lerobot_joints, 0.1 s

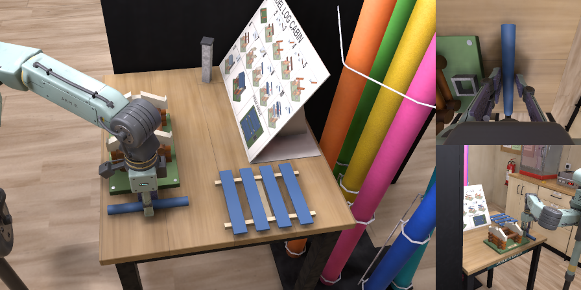R joints -106 101 84 140 -102 -85 -39, 480 176 22, 0 0 -100, 8 -100 0, 29. Torso joints 619. Base. Camera 569 -360 773, 8 68 -73, 100 -8 3
{"j1.pos": -105.8, "j2.pos": 101.1, "j3.pos": 84.1, "j4.pos": 139.7, "j5.pos": -101.8, "j6.pos": -85.4, "j7.pos": -38.9, "grip.pos": 24, "t1.pos": 619.1, "forward.pos": 0.0, "left.pos": 0.0, "turn_left.pos": 0.0}

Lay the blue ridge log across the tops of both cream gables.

{"j1.pos": -105.8, "j2.pos": 101.1, "j3.pos": 84.1, "j4.pos": 139.7, "j5.pos": -101.9, "j6.pos": -85.4, "j7.pos": -38.9, "grip.pos": 0, "t1.pos": 619.1, "forward.pos": 0.0, "left.pos": 0.1, "turn_left.pos": 0.0}
